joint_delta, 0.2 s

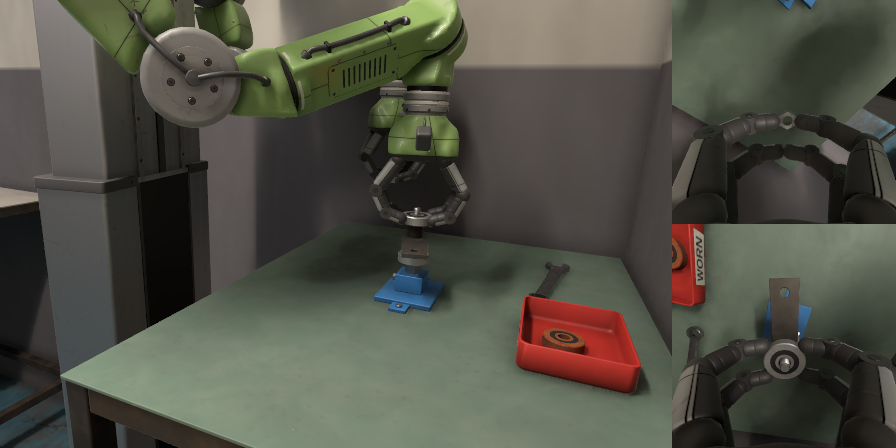R joints -36 -35 66 80 123 144 -25, 338 -9 106, 0 0 -100, -100 -9 0, 27, tips 18 -21 131, 18 22 130, -18 22 131, -18 -21 130. L joints 1 -66 70 106 55 -142 80, 273 204 131, 0 1 -100, -90 -44 0, 13, tips 18 18 131, 18 -12 131, -18 -7 130, -18 8 130. Torso joints 810. Base. Camera 373 -645 260, -22 94 -25, 97 24 3

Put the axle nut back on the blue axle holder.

R500499501501499501500485t500502499i500496498m500496499r500502500 L500500500500500500500487t500497499i500504498m500500499r500500500 B500500500
